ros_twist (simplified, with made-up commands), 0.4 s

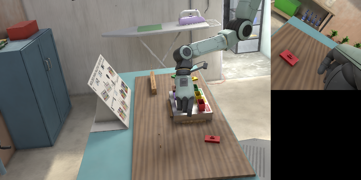R 351 512 101, -2 0 -100, -22 98 0, 29, tips 22 23 129, 22 90 130, 8 52 90, -13 48 79. Base. Camera 102 1487 724, 41 -80 -44, -91 -40 -12

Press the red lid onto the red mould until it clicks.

twist: {linear: {x: -0.180, y: 0.109, z: -0.078}, angular: {x: -0.02, y: -0.04, z: -0.22}}
gripper: {position: 0.029}
thumb: {thumb_x: 0.000, thumb_y: 0.000, thumb_z: 0.000}
index: {index_x: 0.000, index_y: 0.000, index_z: 0.000}
middle: {middle_x: 0.000, middle_y: 0.000, middle_z: 0.000}
ring: {ring_x: 0.000, ring_y: 0.000, ring_z: 0.000}
cmd_vel: {linear: {x: 0.000, y: 0.000}, angular: {z: 0.000}}
